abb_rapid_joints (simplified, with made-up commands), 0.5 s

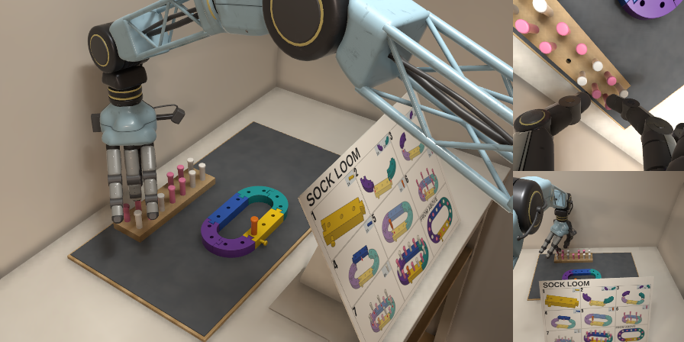R joints 12 68 6 52 -1 66 -144, 923 -129 93, -9 9 -99, -69 71 13, 21, tips 0 -23 175, 30 125 157, 0 21 178, -30 122 159. Torso joints 554. Base. Camera 205 522 823, 45 -67 -59, -82 -57 2
MoveAbsJ [12.1,68.3,5.6,51.5,-1.3,66.2,-143.7], v10, fine, tool0;
g_MoveTo 20.8;
Set_thumb [0.0,-23.2,175.4];
Set_index [30.3,124.7,156.8];
Set_middle [0.0,21.0,177.9];
Set_ring [-30.3,122.2,159.3];
Set_torso [554.1];
Set_base [0.0,0.0,0.0];

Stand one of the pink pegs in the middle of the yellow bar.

MoveAbsJ [12.2,69.8,5.7,51.2,-1.5,65.1,-143.7], v50, fine, tool0;
g_MoveTo 12.6;
Set_thumb [0.0,-19.2,175.4];
Set_index [30.3,124.1,157.5];
Set_middle [0.0,16.0,177.9];
Set_ring [-30.3,125.2,157.3];
